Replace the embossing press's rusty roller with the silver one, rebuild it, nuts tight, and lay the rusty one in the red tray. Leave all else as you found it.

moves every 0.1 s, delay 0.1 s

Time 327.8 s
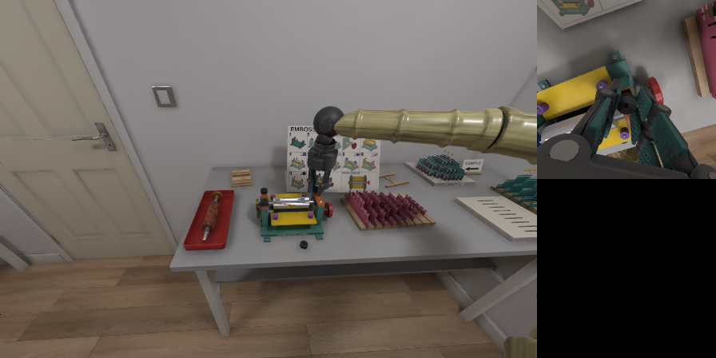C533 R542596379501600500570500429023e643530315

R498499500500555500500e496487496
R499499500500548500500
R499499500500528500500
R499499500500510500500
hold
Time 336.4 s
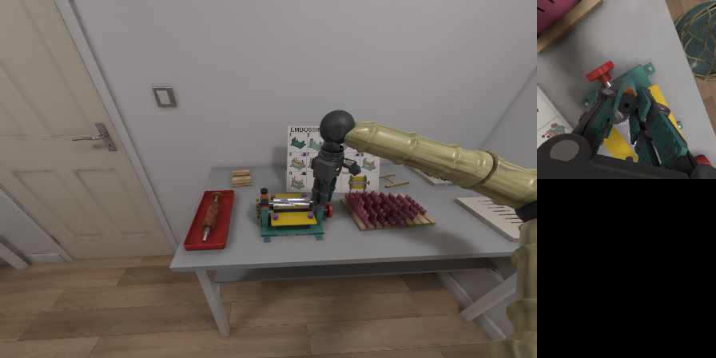C533 R542595365500600500425500433021e651564320

R500502500500550500500
R500502500500551500500e499495499
R499502500500550500500
R499502500500551500500
R499502500500550500500e501495498
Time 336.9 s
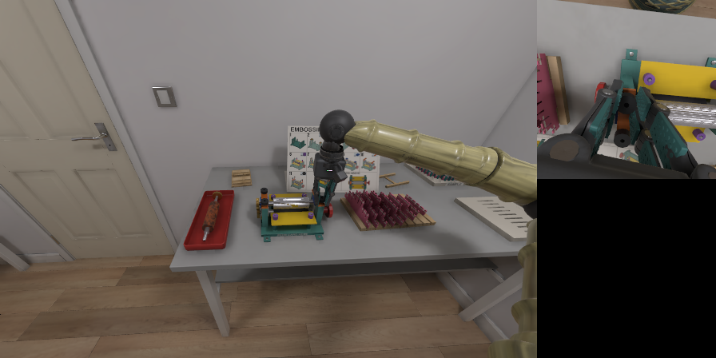C533 R542595365500600500405500532021e651559318

R499502500500550500500
R499502500500551500500
R499502500500550500500e501496498
R499502500500550500500
R499502500500551501500
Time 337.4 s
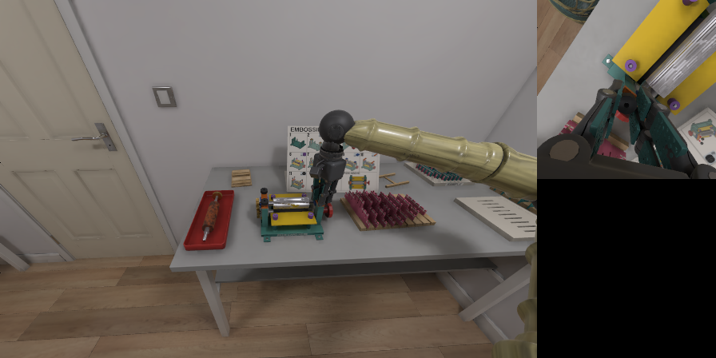C533 R543595365501600500461500592021e651557318

R499502500500550500500
R499502500500550500500e500494498
R499502500500550500500
R499502500500551500500
R499502500501551500500e500493497
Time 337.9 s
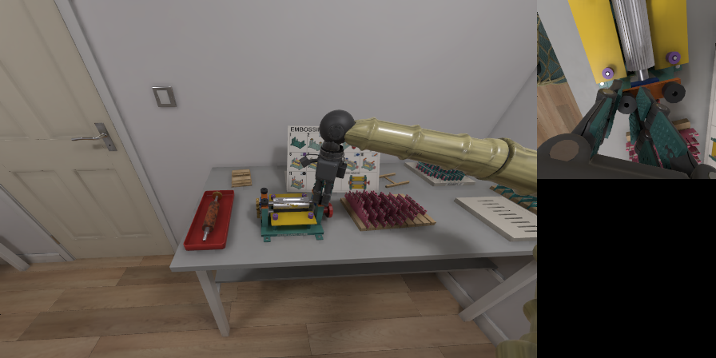C533 R543595364500600499561500580021e652551316

R499502500500551500500
R499502500500550500500e500495498
R499502500500550500500
R499502501500550500500
R499502500500550500500e499493498
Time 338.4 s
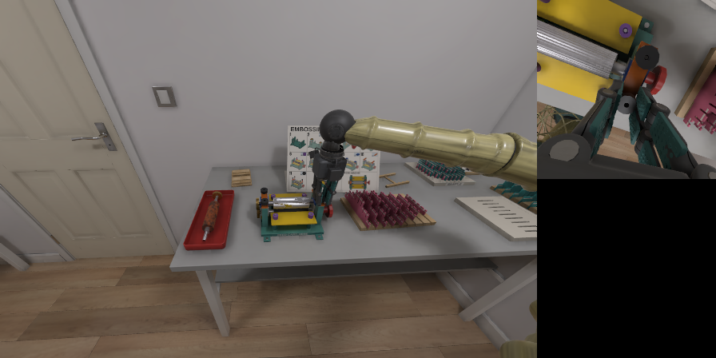C533 R543595364500600500600500506021e651548314

R499502500500551500500
R499502500500552500500
R499502500500553500500e499493498
R499502500500553500500
R499502500500553500500
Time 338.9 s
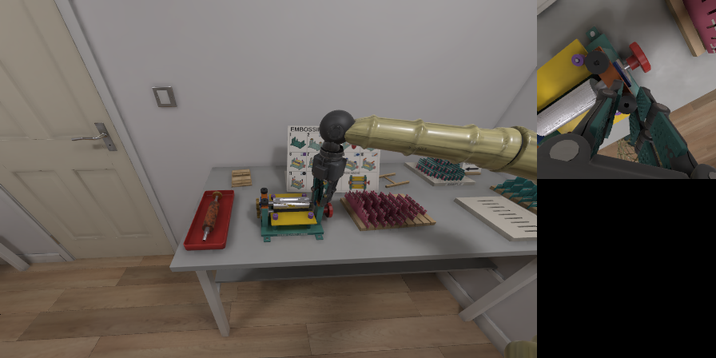C533 R543595364500600500553500415020e651542312

R499502500500553500500e498490497
R499502500500541500500
R499502500500519500500
hold
hold
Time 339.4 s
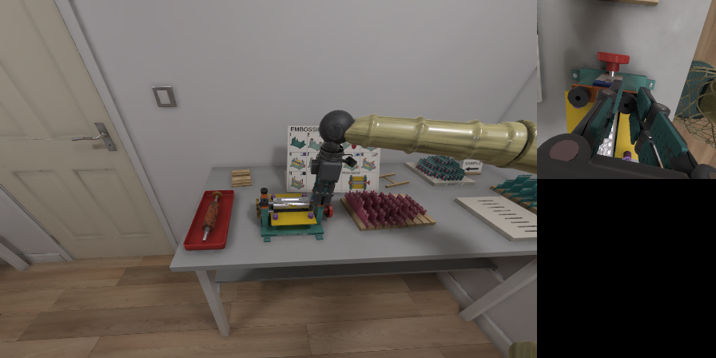C533 R543595364500600500489500401020e650539311

R499502500500499500513
R499502500500495500500
R500501500500478500500e501507502
R500499500500459500500
R500499500500451500500
